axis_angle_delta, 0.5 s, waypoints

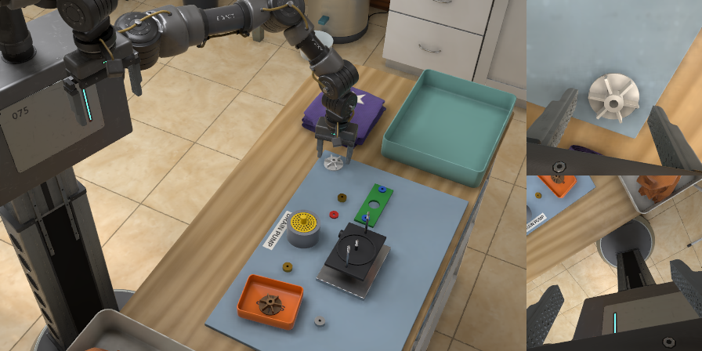R 314 38 1473, 0 0 -100, 0 -100 0, 110. L 308 704 886, 0 0 -100, -88 -47 0, 73. Base. Camera 1213 -418 2281, -51 47 -72, 69 73 -1

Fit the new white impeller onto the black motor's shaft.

right position: 0.0 0.0 0.0
left position: 0.1 0.1 -2.0; rotation: 0.12 -0.28 -0.95 0.2
base: 0.0 0.0 0.0
